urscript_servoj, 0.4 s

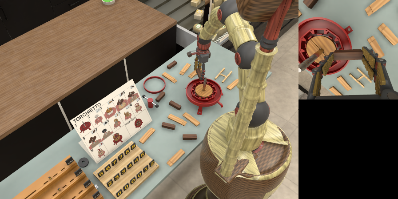R joints 30 30 38 79 1 33 88, 560 -300 144, 2 0 -100, 87 -49 1, 79. Torso joints 418. Base. Camera -259 725 1415, 52 -39 -76, -65 -76 -5
servoj([0.5221, 0.5165, 0.6551, 1.3728, 0.0211, 0.5792, 1.5423])
rq_move(103)
set_torso([0.418])
set_base([0.000, 0.000, 0.0000])

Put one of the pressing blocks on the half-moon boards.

servoj([0.5704, 0.3993, 0.7394, 1.5321, 0.0151, 0.4595, 0.9770])
rq_move(121)
